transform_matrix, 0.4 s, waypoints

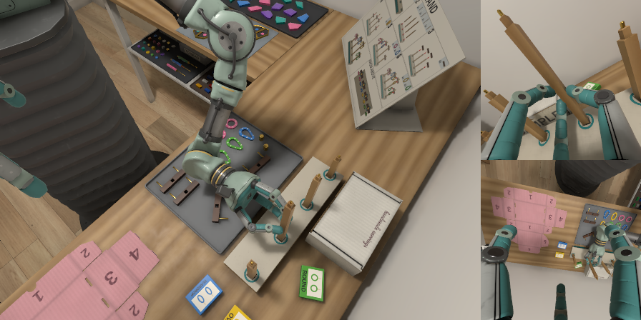R 453 22 436, 0 0 -100, 0 100 0, 142, tips 0 -82 147, 71 41 147, -71 41 147. L 606 349 110, 94 34 -1, 34 -94 -6, 18, tips 0 18 146, 13 -9 146, -15 -7 145. Base. Camera 742 191 690, -46 23 -86, 50 87 -3
right matrix: -1.000 0.000 -0.002 0.453 0.000 1.000 -0.002 0.022 0.002 -0.002 -1.000 0.436; gripper: 0.142; thumb: 0.000 -0.082 0.147; index: 0.071 0.041 0.147; middle: -0.071 0.041 0.147
left matrix: 0.029 0.342 0.939 0.606 -0.053 -0.938 0.343 0.349 0.998 -0.059 -0.009 0.110; gripper: 0.018; thumb: 0.000 0.018 0.146; index: 0.013 -0.009 0.146; middle: -0.015 -0.007 0.145
base: 0.000 0.000 0.000

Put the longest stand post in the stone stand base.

right matrix: -1.000 0.000 -0.001 0.453 0.000 1.000 -0.001 0.022 0.001 -0.001 -1.000 0.436
left matrix: 0.031 0.343 0.939 0.605 -0.055 -0.937 0.345 0.349 0.998 -0.062 -0.011 0.097; gripper: 0.003; thumb: 0.000 0.012 0.143; index: 0.013 -0.007 0.145; middle: -0.013 -0.003 0.144
